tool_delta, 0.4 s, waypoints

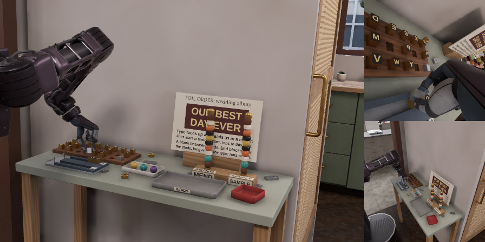R -293 406 1363, 9 97 -22, 94 -1 34, 3, tips 13 28 104, 16 49 105, 5 38 53, -9 34 48, -18 34 43. Base. Camera 462, 1 21 98, 100 -5 0

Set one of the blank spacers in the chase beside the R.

R495471501470468426497t503515495i500485494m500500500r501499500l500500500 B500500500
